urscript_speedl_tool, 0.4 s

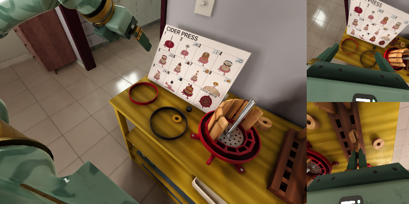R 507 392 123, -1 100 1, 74 1 -67, 7. L -66 200 416, 36 77 52, 83 0 -56, 110. Base. Camera 1331, 0 75 66, 100 0 0

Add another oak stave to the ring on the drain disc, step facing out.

speedl(in_tool([-0.051, -0.103, -0.135, -0.01, 0.00, -0.80]), a=5) # right
rq_move(255) # right
speedl(in_tool([0.000, 0.000, 0.000, 0.00, 0.00, 0.00]), a=5) # left
rq_move(0) # left
set_base([0.000, 0.000, 0.000])
